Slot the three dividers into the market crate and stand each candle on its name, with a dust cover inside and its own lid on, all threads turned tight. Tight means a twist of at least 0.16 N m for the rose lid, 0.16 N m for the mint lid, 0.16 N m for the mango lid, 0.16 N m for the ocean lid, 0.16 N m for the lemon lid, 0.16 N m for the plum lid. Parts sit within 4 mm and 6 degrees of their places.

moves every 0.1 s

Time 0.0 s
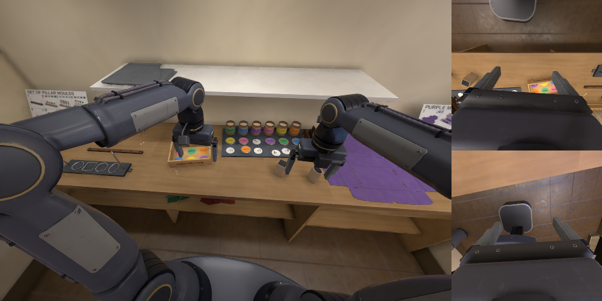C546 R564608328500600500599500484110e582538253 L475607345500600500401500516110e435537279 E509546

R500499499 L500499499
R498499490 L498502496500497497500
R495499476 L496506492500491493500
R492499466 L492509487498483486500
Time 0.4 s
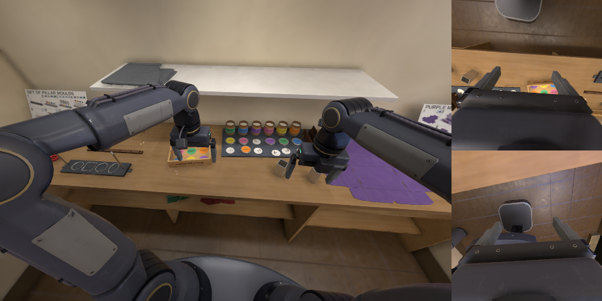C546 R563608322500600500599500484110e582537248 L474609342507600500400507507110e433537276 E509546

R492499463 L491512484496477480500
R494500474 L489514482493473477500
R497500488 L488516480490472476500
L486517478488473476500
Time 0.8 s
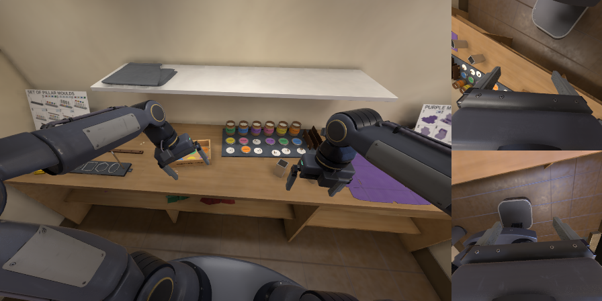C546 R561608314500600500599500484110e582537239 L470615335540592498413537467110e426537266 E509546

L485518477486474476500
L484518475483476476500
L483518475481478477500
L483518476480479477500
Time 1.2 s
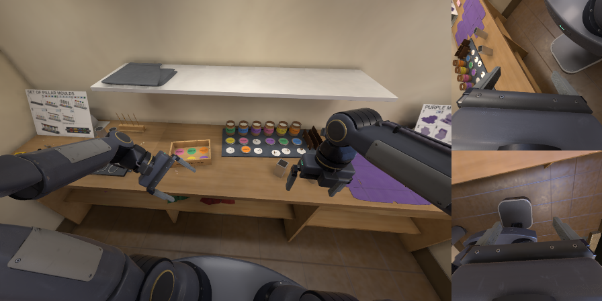C546 R561608314500600500599500484110e582537239 L463623325570571497447549430110e425537262 E509546

L483518475477480477500
L483516476475483477500
L483515478474485477500
L484513479473487477500
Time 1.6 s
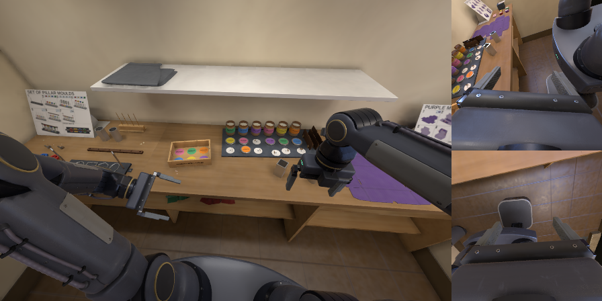C546 R561608314500600500599500484110e582537239 L456630316591542497483530406110e425539277 E509546

L486511481473490477500
L488509484476493480500
L490507487481496485500
L494504491488499491500
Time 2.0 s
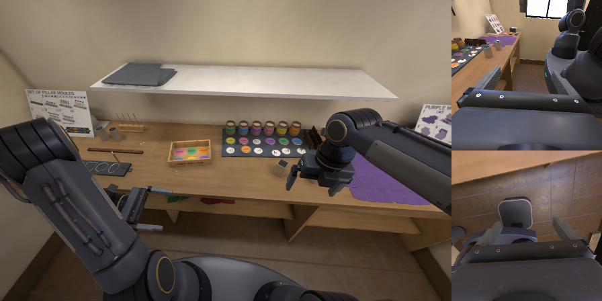C546 R561608314500600500599500484110e582537239 L451634310599515497497502400110e419551298 E509546

L498502495
hold
hold
hold
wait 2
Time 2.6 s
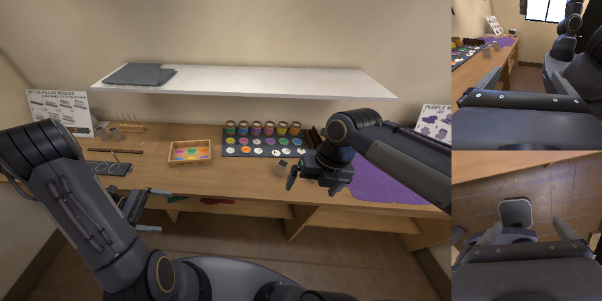C546 R561608314500600500599500484110e582537239 L451634309599514496496500400110e417553300 E509546

R500499498 L501499498
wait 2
R501499498
hold
B501500500
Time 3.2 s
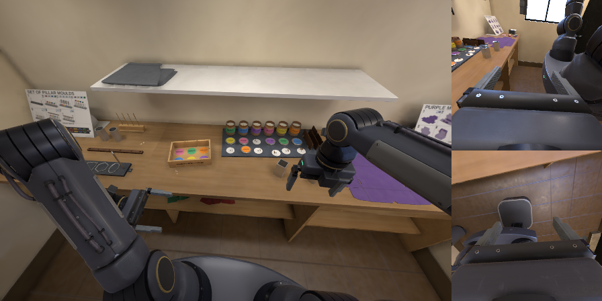C546 R561608313500600500599500484110e582537239 L451634309599514496496500400110e418553300 E509546

B507502502
B519504506
B532507510
B543510514
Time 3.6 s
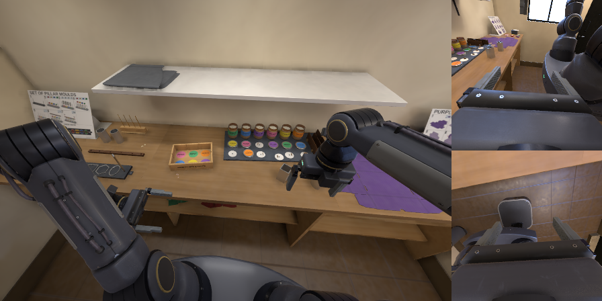C546 R561608314500600500599500484110e582537237 L451634309599514497496500400110e418553299 E509546

B553513517
B559514519
B562514520
B564515521
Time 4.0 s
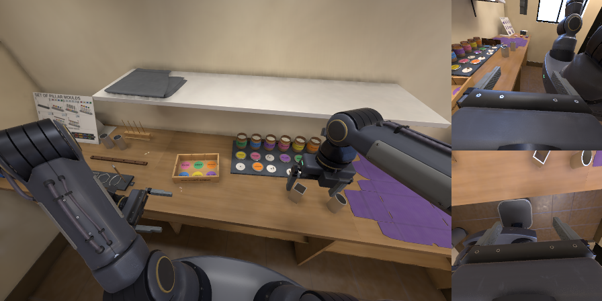C546 R561608313500600500599500484110e582537235 L451634309599514496496500400110e418553297 E509546

B562515520
B557514518
B548511515
B539509512
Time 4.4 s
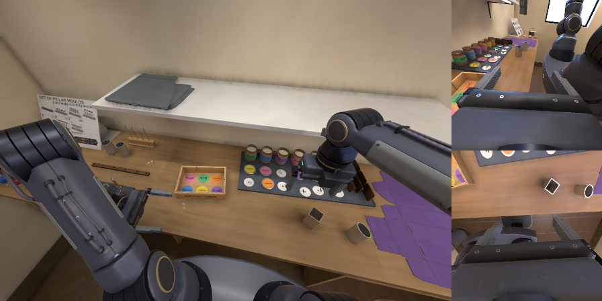C546 R561608313500600500599500484110e582537235 L451634308599514496496500400110e418552297 E509546

B528506509
B516503505
hold
hold
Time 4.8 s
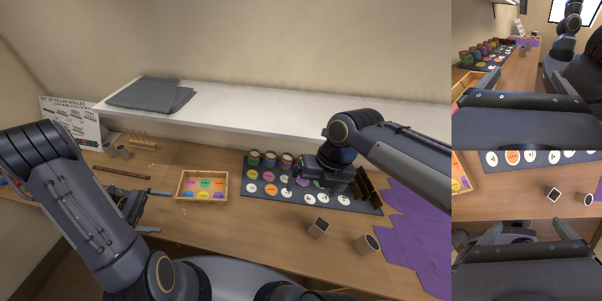C546 R561608313500600500599500484110e582537238 L451634308599514496496500400110e417552299 E509546

hold
hold
hold
hold
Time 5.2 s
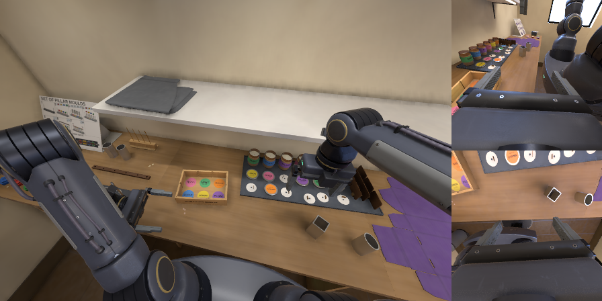C546 R561608313500600500599500484110e582537239 L451634309599514496496500400110e418553300 E509546

hold
hold
R500504499e500504500 L500503499e500504500
R500511499e500511500 L500510499e500511500
R500518499e500518500 L500518499e500518500
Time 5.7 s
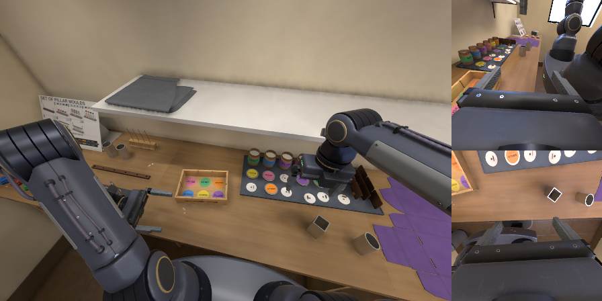C546 R561609313500600500599500484110e582537239 L451634309599514496496500400110e417553300 E509546

R501523499e500521500 L501524499e499523502
R501527499e500522501 L501527499e498526505
R500524499e500521500 L500523499e499523503
R500520499e500521500 L500520499e500520500
